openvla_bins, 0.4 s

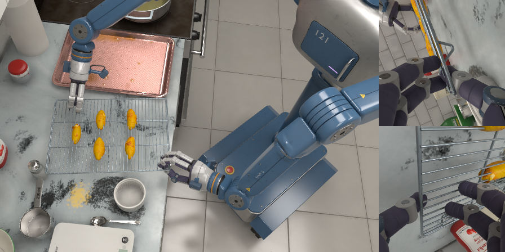R -353 -67 1145, -25 88 41, 23 46 -86, 26, tips 0 -25 145, 12 26 146, -12 10 142. L -72 107 1065, -89 -30 33, -5 80 60, 0, tips 0 7 144, 12 -9 146, -12 -1 144. Camera 1981, 8 -48 -87

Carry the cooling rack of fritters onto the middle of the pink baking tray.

128 127 128 128 128 128 23 128 134 126 128 122 126 128 128 130 128 128 128 128 128 128 0 128 128 128 128 129 127 128 128 128
